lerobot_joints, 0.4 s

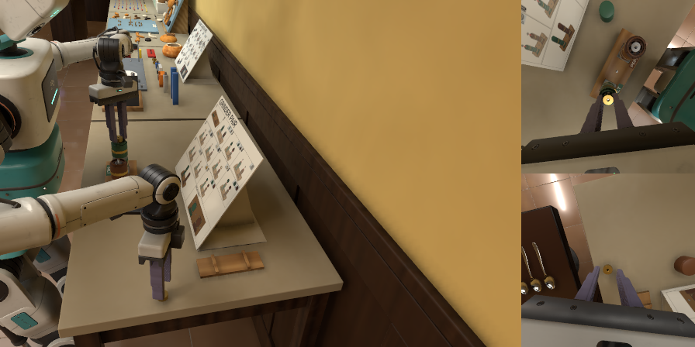R joints 104 84 -112 117 -92 83 -126, 362 -402 43, 0 0 -100, 36 93 0, 40. L joints 92 39 -76 136 -78 99 -138, 284 126 144, 1 0 -100, -82 -57 0, 23. Torso joints 361. Base. Camera 320 -1003 693, 31 80 -51, 95 -30 11
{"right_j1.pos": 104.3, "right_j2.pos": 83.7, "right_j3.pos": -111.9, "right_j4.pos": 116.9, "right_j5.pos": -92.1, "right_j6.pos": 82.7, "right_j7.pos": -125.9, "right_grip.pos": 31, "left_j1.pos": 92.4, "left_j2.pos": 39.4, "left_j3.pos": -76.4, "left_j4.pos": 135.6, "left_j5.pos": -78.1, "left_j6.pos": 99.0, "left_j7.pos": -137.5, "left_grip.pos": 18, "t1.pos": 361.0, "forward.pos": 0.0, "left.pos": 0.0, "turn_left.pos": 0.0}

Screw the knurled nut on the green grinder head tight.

{"right_j1.pos": 104.4, "right_j2.pos": 83.7, "right_j3.pos": -111.8, "right_j4.pos": 117.0, "right_j5.pos": -92.1, "right_j6.pos": 82.8, "right_j7.pos": -125.9, "right_grip.pos": 31, "left_j1.pos": 90.7, "left_j2.pos": 39.1, "left_j3.pos": -74.5, "left_j4.pos": 135.6, "left_j5.pos": -78.4, "left_j6.pos": 100.3, "left_j7.pos": -163.1, "left_grip.pos": 30, "t1.pos": 360.5, "forward.pos": -0.1, "left.pos": 0.0, "turn_left.pos": 0.0}
